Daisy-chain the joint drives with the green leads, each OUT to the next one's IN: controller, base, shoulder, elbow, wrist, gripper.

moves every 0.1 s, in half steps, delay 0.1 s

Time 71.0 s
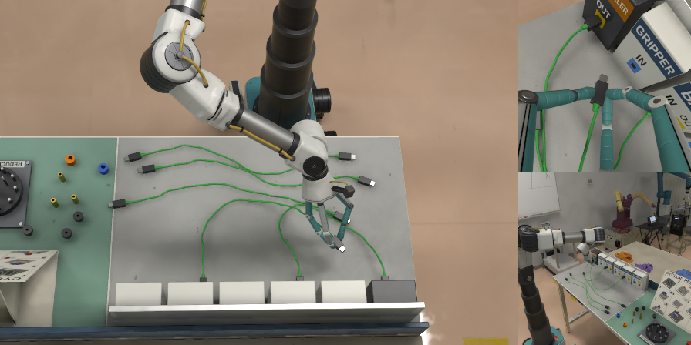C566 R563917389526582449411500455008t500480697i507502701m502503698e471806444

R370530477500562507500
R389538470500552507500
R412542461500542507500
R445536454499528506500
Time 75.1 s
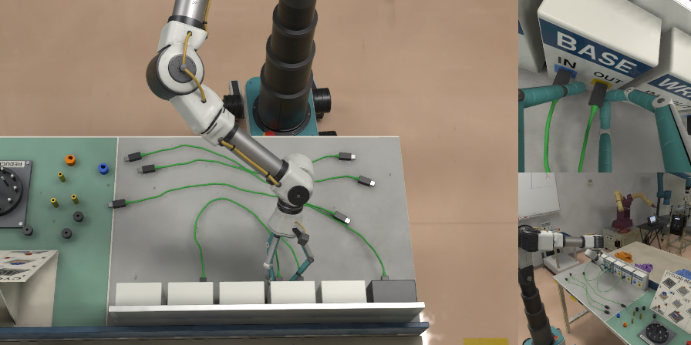C566 R529928368487577438402497518021t500464697i507504699m494505700e475818445

Rt500509501m496499500
hold
Rm497498500
Rm499498500
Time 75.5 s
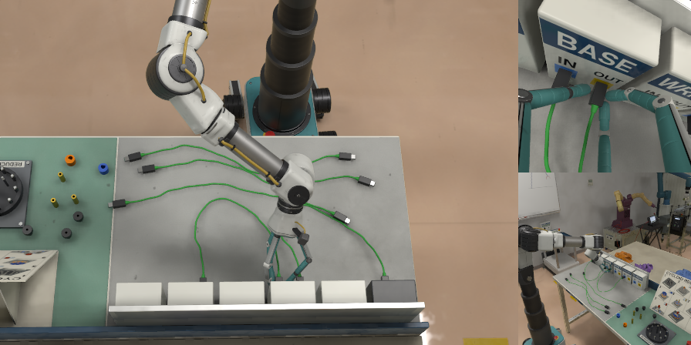C566 R529928368487577438402497518018t500472698i507504699m491505700e475818445

Rm501497500
Rm503497500
Rm504497500
Rm505498499
hold
R502494503m504498498
R503476508502500499500m501499497
R500456519503504498500m499499497
R485440540508516495500m497499498
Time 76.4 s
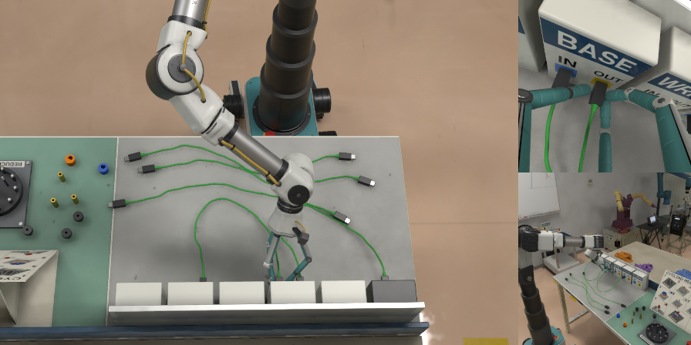C566 R529927368487577438402497518016t500472698i507504699m495504699e474817445

R461436562512528493500m495499501e449458506
R425448573510540494500t500499500m498501502e433460513
R397468576507546496500t500498501m500501502
R377482574502548499500
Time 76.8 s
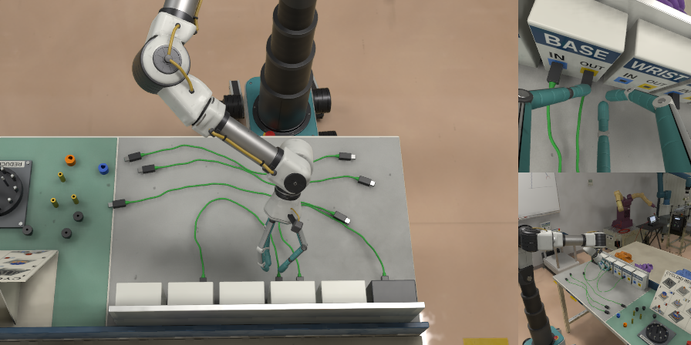C566 R524918376482581444405500530018t500472698i507504699m491503698e467811446

R368488573500550500500t500498501
R367490571499550503500
R367490571499550503500
R367490571501550502500
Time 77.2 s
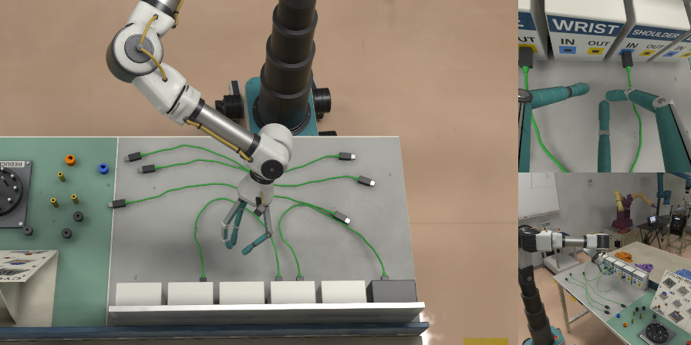C566 R501916389469581451416501555019t500469699i507504699m492504699e453809451

R367490571501552502500e427494545
R366492572501552502500e428488547
R366496572499550503500
R366504569498550501500
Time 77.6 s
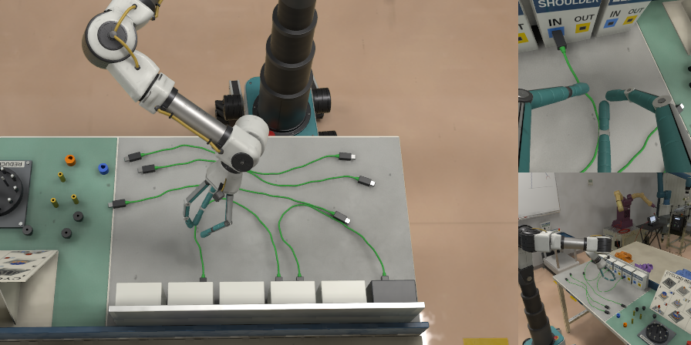C566 R478915401456581462435500576019t500469699i507504699m492504699e441808458

R366514569500548500500
R370530567500548500500
R373544565502544499500
R385552558502540499500
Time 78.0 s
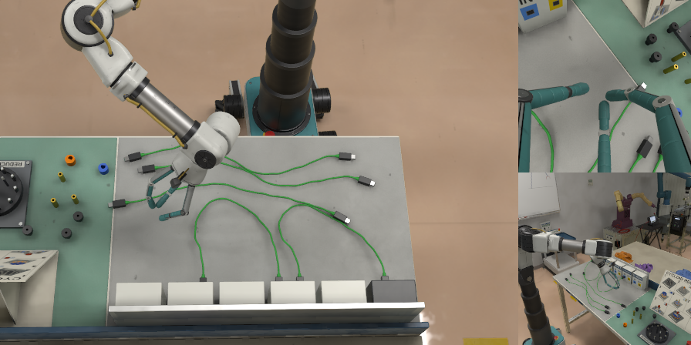C566 R455917413447581476459500591019t500469699i507504699m492504699e430808468

R398554552502534499500
R422544541500528500500
R444532530500520500500
R469518519
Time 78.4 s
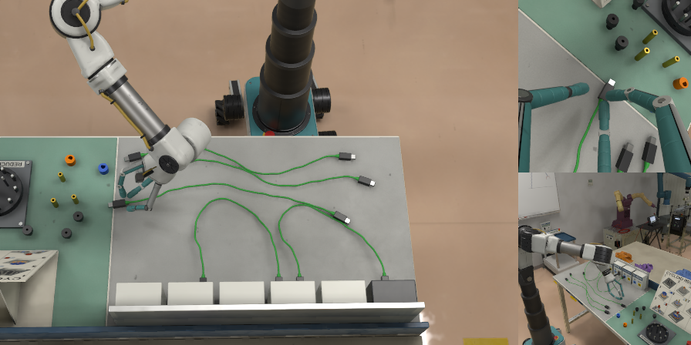C566 R437926422444582488479500598019t500469699i507504699m492504699e424811475

hold
hold
hold
hold
